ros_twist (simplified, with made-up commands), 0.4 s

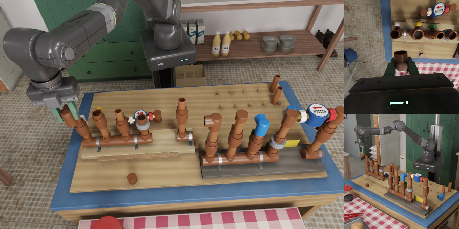R 645 -431 274, 0 0 -100, 8 100 0, 32. Base. Camera 1144 -236 763, -65 14 -75, 25 97 -3

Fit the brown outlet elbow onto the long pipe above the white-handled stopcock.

twist: {linear: {x: -0.067, y: -0.006, z: 0.045}, angular: {x: 0.00, y: 0.00, z: 1.40}}
gripper: {position: 0.000}
cmd_vel: {linear: {x: 0.000, y: 0.000}, angular: {z: 0.000}}
